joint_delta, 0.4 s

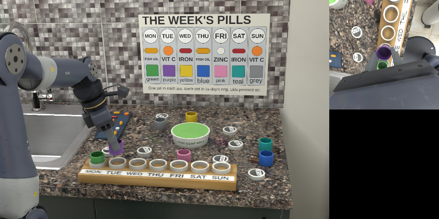R joints 6 10 98 -17 63 -117, 436 -98 959, 15 -27 -95, -89 -46 0, 39. Torso joints 383. Base. Camera -657 -502 1535, 90 21 -39, 21 -98 -4

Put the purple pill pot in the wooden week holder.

R501511516496475508489 B500500500
